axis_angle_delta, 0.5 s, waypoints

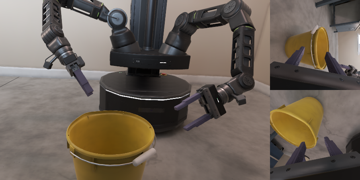R 478 -293 331, 32 57 -76, -87 -14 -47, 59. L 631 41 304, 28 -87 -41, -23 -47 85, 66. Camera 1199 -187 585, -94 10 -32, 8 99 7

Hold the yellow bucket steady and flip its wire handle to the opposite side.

right position: 2.7 2.5 -3.7; rotation: -0.80 -0.12 0.58 11.8
left position: 3.4 -4.7 -2.1; rotation: -0.24 0.96 0.15 11.8
